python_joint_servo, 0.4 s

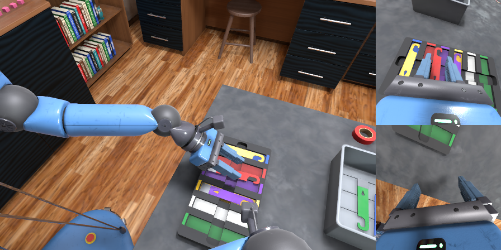R joints 14 10 106 0 -115 92, 468 -315 124, 0 0 -100, 96 -28 0, 94. L joints -23 15 69 32 -34 140, 614 -88 58, 59 -58 -56, -70 -71 0, 36. Torso joints 732. Camera 381 -310 616, 26 57 -78, 89 -45 -3
right.servo_j([0.253, 0.168, 1.846, 0.002, -2.011, 1.607])
right.gripper.move(0.094)
left.servo_j([-0.408, 0.254, 1.210, 0.565, -0.598, 2.447])
left.gripper.move(0.036)
torso.move(0.732)

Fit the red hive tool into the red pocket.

left.servo_j([-0.406, 0.269, 1.152, 0.612, -0.569, 2.389])
